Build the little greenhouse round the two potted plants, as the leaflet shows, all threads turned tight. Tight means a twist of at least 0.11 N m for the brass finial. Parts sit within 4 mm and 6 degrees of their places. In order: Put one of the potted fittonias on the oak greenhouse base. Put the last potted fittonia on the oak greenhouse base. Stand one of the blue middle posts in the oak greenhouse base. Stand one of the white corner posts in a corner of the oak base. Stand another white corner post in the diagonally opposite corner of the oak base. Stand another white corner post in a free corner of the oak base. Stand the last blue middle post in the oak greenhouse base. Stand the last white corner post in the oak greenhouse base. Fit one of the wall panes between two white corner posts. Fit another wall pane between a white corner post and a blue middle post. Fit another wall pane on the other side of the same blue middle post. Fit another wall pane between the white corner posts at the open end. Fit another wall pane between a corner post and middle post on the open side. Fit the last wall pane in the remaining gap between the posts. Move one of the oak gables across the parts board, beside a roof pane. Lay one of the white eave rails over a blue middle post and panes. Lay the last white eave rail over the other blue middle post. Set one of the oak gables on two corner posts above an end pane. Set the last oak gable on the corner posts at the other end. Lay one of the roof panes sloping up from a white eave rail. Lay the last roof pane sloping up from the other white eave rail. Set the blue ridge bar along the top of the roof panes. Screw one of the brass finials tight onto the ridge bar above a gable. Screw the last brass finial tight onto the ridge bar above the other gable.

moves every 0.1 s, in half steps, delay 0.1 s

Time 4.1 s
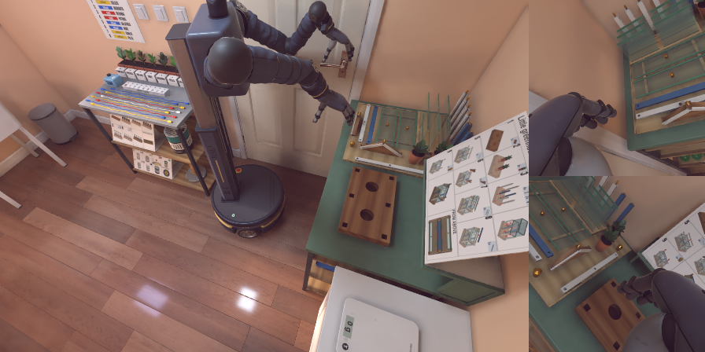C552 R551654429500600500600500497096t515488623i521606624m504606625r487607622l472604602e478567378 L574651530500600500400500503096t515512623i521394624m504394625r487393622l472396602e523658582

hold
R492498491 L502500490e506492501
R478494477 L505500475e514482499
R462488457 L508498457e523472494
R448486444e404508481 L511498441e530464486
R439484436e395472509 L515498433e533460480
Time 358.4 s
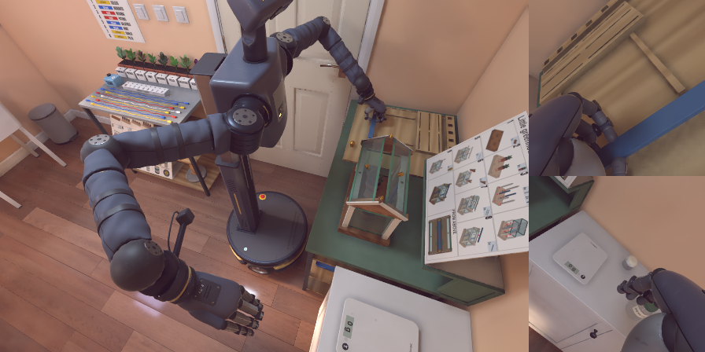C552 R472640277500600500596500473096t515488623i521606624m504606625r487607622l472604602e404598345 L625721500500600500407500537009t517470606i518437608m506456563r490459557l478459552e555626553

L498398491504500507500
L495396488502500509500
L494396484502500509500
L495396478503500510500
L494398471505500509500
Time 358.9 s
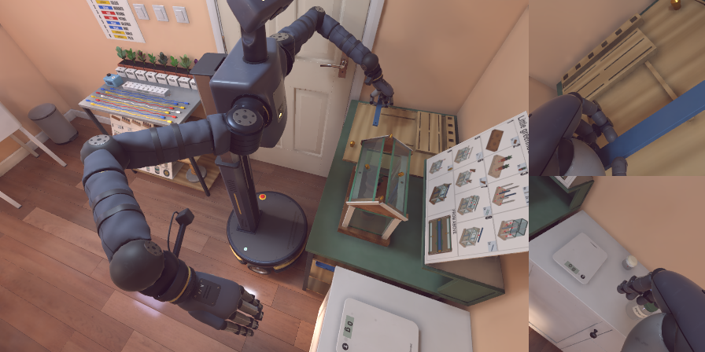C552 R472640276500600500596500473096t515488623i521606624m504606625r487607622l472604602e404598345 L624694497494600502407493537009t517470606i518437608m506455562r490457556l478458551e549617558

L492402462505500509500
L489408449503500510500
L485416437505500512500e540466472
L482430424505500512500
L478444414503500510500
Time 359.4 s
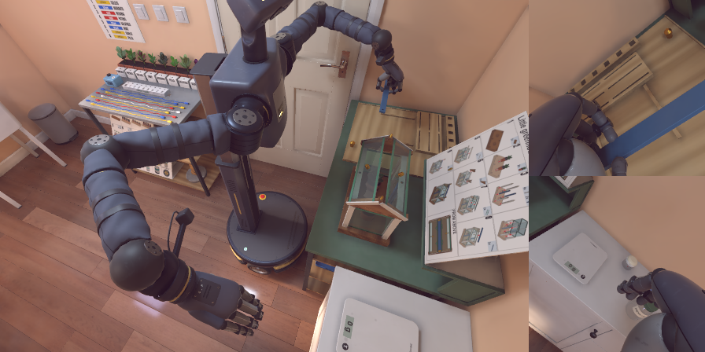C552 R472640277500600500596500473096t515488623i521606624m504606625r487607622l472604602e404598345 L620669486485599506408484536009t517470606i518437608m506455562r490457556l478458551e554611554

L475454407505500512500
L475456407505500512500
L476458405503500510500e558462432
L473464405503500510500e554460427
L472468404503500510500e552466421
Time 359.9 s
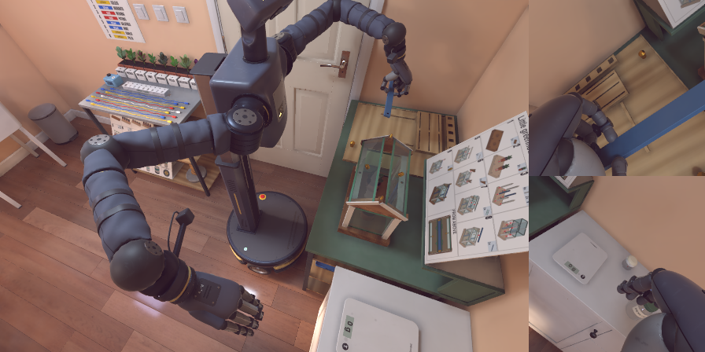C552 R472640277500600500596500473096t515488623i521606624m504606625r487607622l472604602e404598345 L613656462475596510410473536009t517470606i518437608m506455562r490457556l478458551e569602540

L472472401503500510500e548470416
L474476400503500510500e544472409
L473482398503500510500e539474406
L471488399503500510500e533480402
L471492399503500510500e528484402
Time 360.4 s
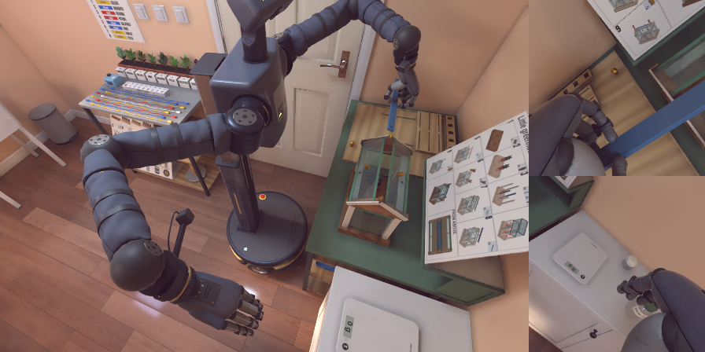C552 R472640276500600500596500473096t515488623i521606624m504606625r487607622l472604602e404598345 L606649435466593513413464534009t517470606i518437608m506455562r490457556l478458551e582594516

L471498399502500509500
L473504398504500507500
L471508399504500507500
L471512399502500509500
L471516399501500507500e497506396
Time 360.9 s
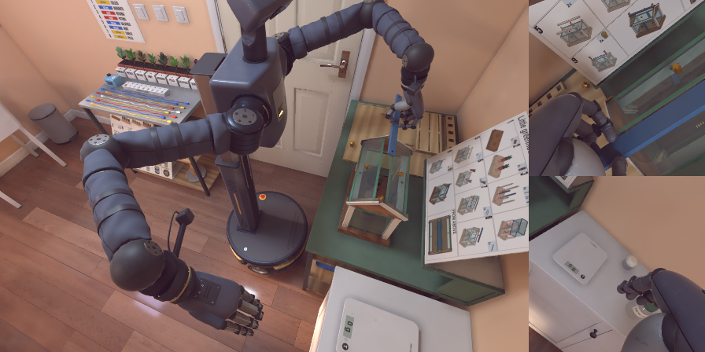C552 R472640276500600500596500473096t515488623i521606624m504606625r487607622l472604602e404598345 L597648408458589517417455533009t517470606i518437608m506455562r490457556l478458551e587592489

L471520402502500506500e490508397
L474530412501498504500e489518408
L479542427501498504500e490528425
L488546458500500503500e496530457
L497542487e500520484
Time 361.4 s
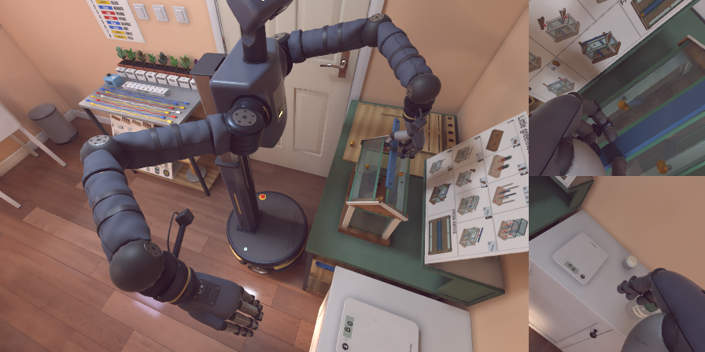C552 R472640276500600500596500473096t515488623i521606624m504606625r487607622l472604602e404598345 L590656383453586519420449531009t517470606i518437608m506455562r490457556l478458551e585597463

L501524502e502508499
L501506504e501502502
hold
hold
L500504497
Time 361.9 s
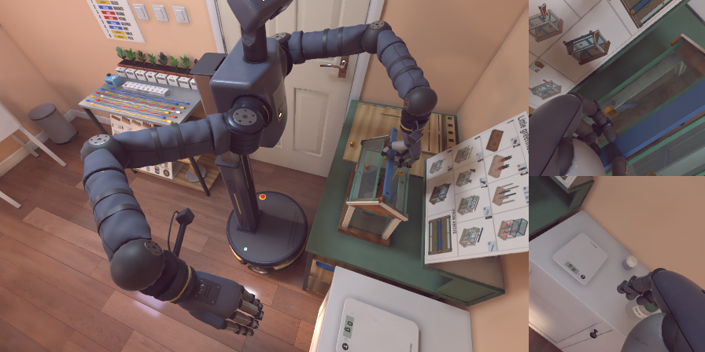C552 R472640277500600500596500473096t515488623i521606624m504606625r487607622l472604602e404598345 L590661382452586518420449532009t517470606i518437608m506455562r490457556l478458551e585599461

L502510499499500498500
L500512500497500497500
L498510501
L494508502
L490504503500500497500
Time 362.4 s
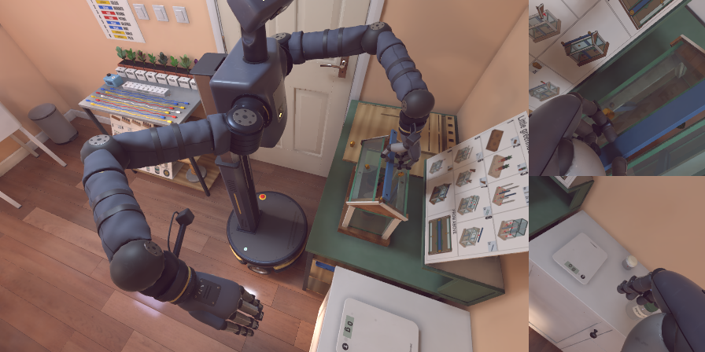C552 R472640276500600500596500473096t515488623i521606624m504606625r487607622l472604602e404598345 L590663381454587517419450532009t517470606i518437608m506455562r490457556l478458551e585600462

L493500504498500494500
L497500503497502490500
L498500501496500485500
L498500501492500481500
L498500501491500479500
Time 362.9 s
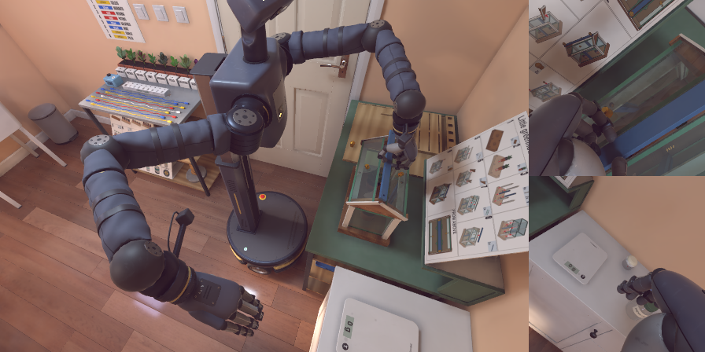C552 R472640276500600500596500473096t515488623i521606624m504606625r487607622l472604602e404598345 L588664382460590516416457533009t517470606i518437608m506455562r490457556l478458551e585599463

L497502503491500479500
L496502501493500482500
L498500501495500488500
L500500500497500490500
L500500500495500488500
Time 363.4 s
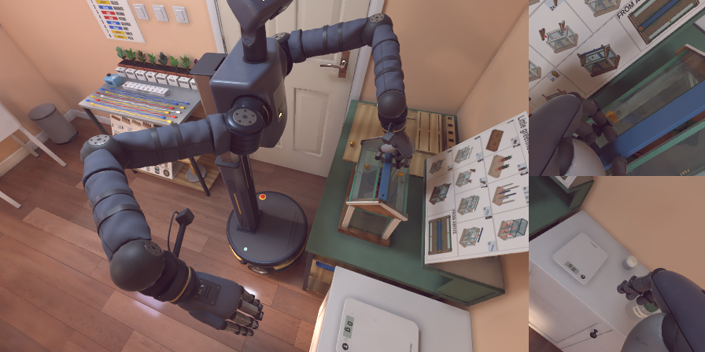C552 R472640276500600500596500473096t515488623i521606624m504606625r487607622l472604602e404598345 L588665382476597509410474536009t517470606i518437608m506455562r490457556l478458551e585596466

L498502501494500484500
L500502503492500481500e496482501
L498500501491500479500
L498500501491500479500
L497502500493500482500
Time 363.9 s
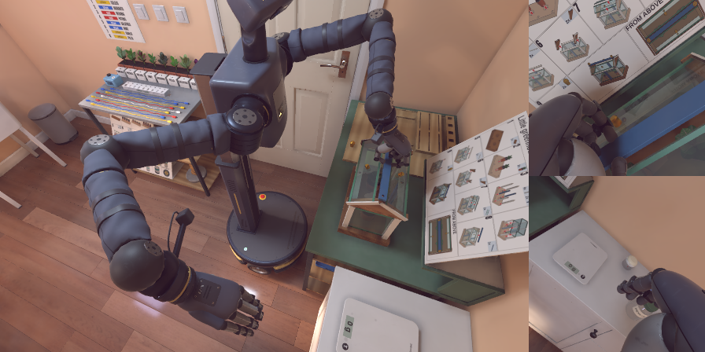C552 R472640276500600500596500473096t515488623i521606624m504606625r487607622l472604602e404598345 L589665382491600503408491537009t517470606i518437608m506455562r490457556l478458551e585592466

L500502500495500488500
L500500500498500494500
hold
hold
hold
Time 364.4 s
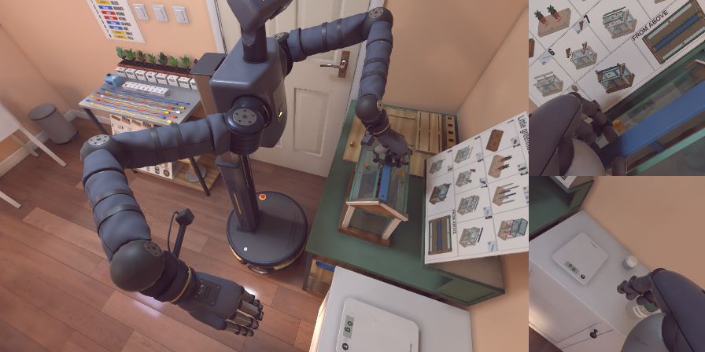C552 R472640276500600500596500473096t515488623i521606624m504606625r487607622l472604602e404598345 L589666381501600499407501537009t517470606i518437608m506455562r490457556l478458551e584591466

L500506500
L500512500
L500510500
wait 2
Lt501496499i501505497
Lt500499500i500502499
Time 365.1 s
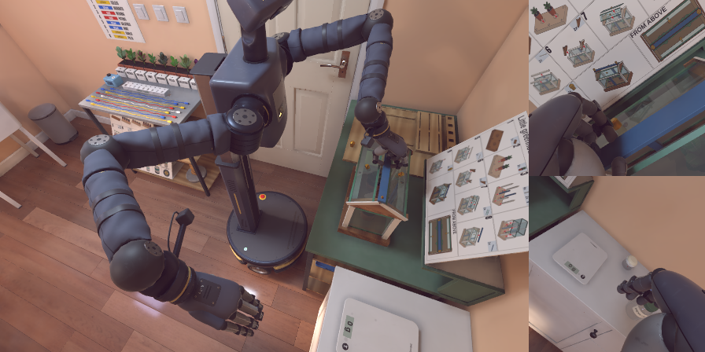C552 R472640276500600500596500473096t515488623i521606624m504606625r487607622l472604602e404598345 L589667381500600499407501537009t517470606i518437608m506455562r490457556l478458551e585593466

Lt500501500i500499500
Lt500502500i500498500
Lt500504500i500496500
Lt499505500i499496500
Lt499506501i499494500m500501505r500502503l500501502
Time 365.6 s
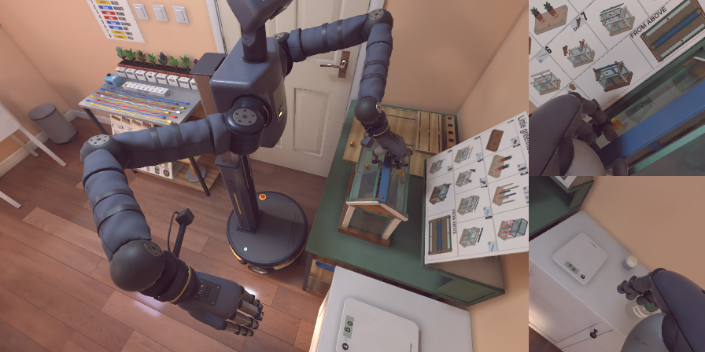C552 R472640276500600500596500473096t515488623i521606624m504606625r487607622l472604602e404598345 L589667381500600499407501537012t517472607i518435608m506455562r490457556l478458551e585593466

Lt499503500i499496500m500501506r500503504l501502505
Lm500500506r500502506l500501504
Lt500500499m500500506
Lm500500506r500500502l500500502
L500490503r500500502
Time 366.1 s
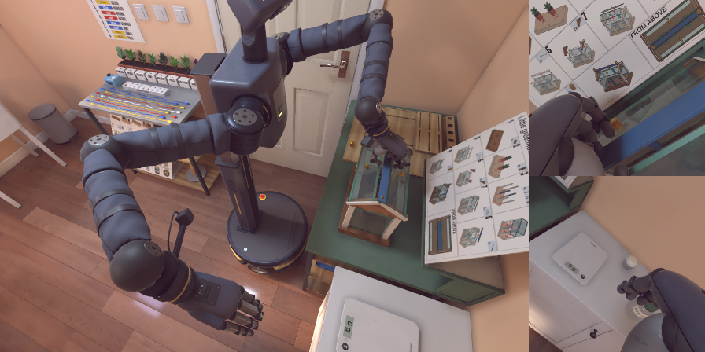C552 R472640276500600500596500473096t515488623i521606624m504606625r487607622l472604602e404598345 L589667381500600499407501537020t516477607i517429608m506456569r490460562l478460556e585592466

L500480503r500500502
L500476500r500500502l500500502
L500478500r500500502
L500488500r500500502
L500496500l501500501
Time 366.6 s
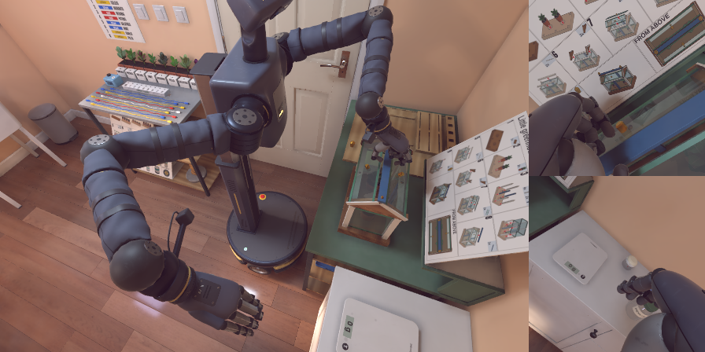C552 R472640276500600500596500473096t515488623i521606624m504606625r487607622l472604602e404598345 L589663381500600499407501537019t517477606i517429608m506456574r490460565l478460558e584590467

hold
Ll501501501
hold
Lt501502504i500496506m500500505
Lt501511513i501486514m499498521
Lt502523517i504474516m499477542
Lt498530512i506472509m500445544
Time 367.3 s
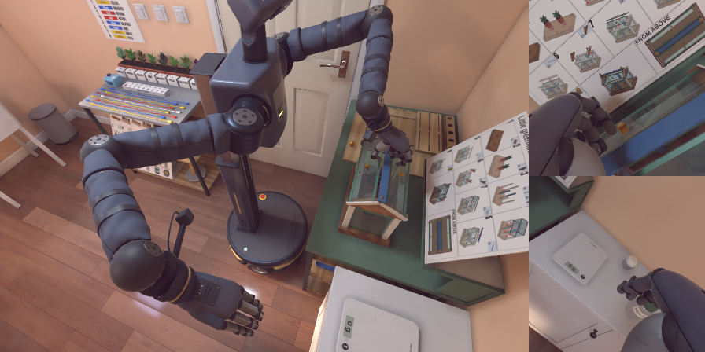C552 R472640276500600500596500473096t515488623i521606624m504606625r487607622l472604602e404598345 L589662381500600499407501537031t518483615i517419619m506457588r490460566l479461560e584590467

Lt499523505i505484503m501447529
Lt498512500i504495500m501463509
Lt499505499i502497500m501482500
hold
hold
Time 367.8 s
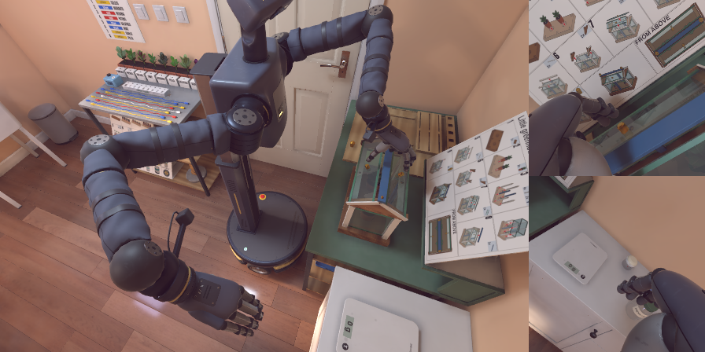C552 R472640276500600500596500473096t515488623i521606624m504606625r487607622l472604602e404598345 L589662381500600499407501537096t516511623i524395624m506396626r490460566l479461560e584590467

L501494520500504500500t499490501i500510501m500507500
L502486543500510500500t500483501i500512501m500512500e504482549
L500478570500516500500i500512500m500512500e505476581
L500472591500522500500t500488500i500511500m500512500e502480610
L502470602500528500500t500486500i500512500m500512500e496486630
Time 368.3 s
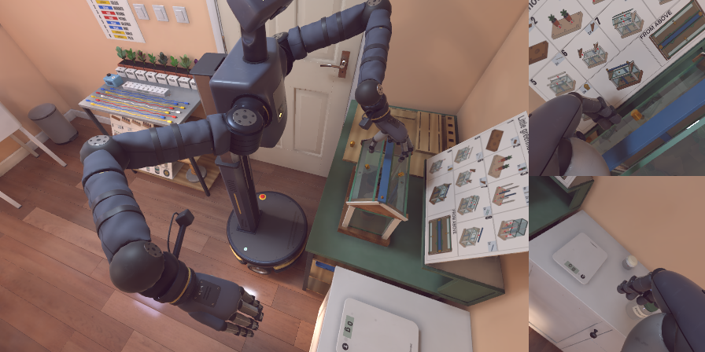C552 R472640276500600500596500473096t515488623i521606624m504606625r487607622l472604602e404598345 L589659392501600499411501545074t516496624i524408625m506406625r490460566l479461560e585587476

L503472604501532502500t500485500i500512500m500512500e487492638
L501480605501536502500t500487500i500512500m500512500e475502643
L501490605501536502500t500497500i500511500m500512500
L502500602501536502500t500499500i500505500m500505500
L502510600500536500500t500498500i500503500m500505500
